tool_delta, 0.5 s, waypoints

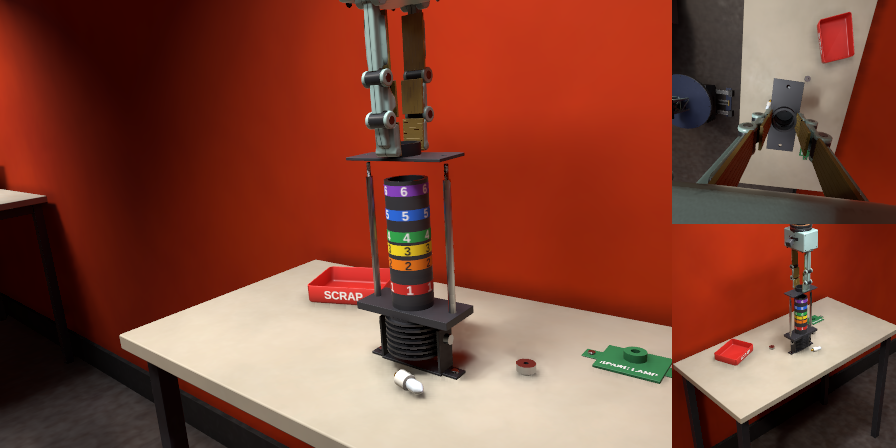R 80 55 721, 0 100 0, 68 0 73, 47. Camera 378, -2 22 97, 100 9 0

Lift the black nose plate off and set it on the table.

R537447494500500500491
